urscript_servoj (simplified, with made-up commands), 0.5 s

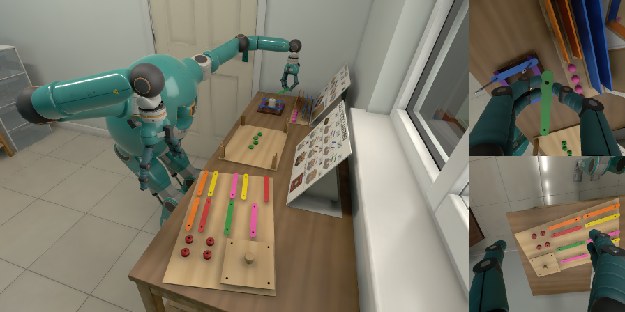R joints 116 122 -67 111 113 -104 -70, 365 -471 251, 0 0 -100, 0 100 0, 126, tips 0 -75 146, 12 74 147, -12 74 147. L joints 105 103 -79 71 -75 89 -29, 484 600 144, 0 0 -100, 93 -38 0, 13, tips 0 16 145, 12 -15 146, -12 -15 147. Torso joints 345. Base. Camera 739 -897 666, -30 76 -57, 92 38 3
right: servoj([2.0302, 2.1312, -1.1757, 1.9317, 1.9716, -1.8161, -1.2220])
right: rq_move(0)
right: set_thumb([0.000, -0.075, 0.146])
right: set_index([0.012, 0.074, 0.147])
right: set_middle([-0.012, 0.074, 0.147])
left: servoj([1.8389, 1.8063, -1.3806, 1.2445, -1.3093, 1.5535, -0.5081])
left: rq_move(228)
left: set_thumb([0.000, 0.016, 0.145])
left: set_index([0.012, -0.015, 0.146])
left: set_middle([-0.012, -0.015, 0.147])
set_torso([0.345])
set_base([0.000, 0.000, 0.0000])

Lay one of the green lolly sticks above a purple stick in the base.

left: servoj([1.8118, 1.8450, -1.3728, 1.2734, -1.2985, 1.5378, -0.1507])
left: rq_move(255)
left: set_thumb([0.000, 0.008, 0.142])
left: set_index([0.012, -0.008, 0.144])
left: set_middle([-0.012, -0.008, 0.144])
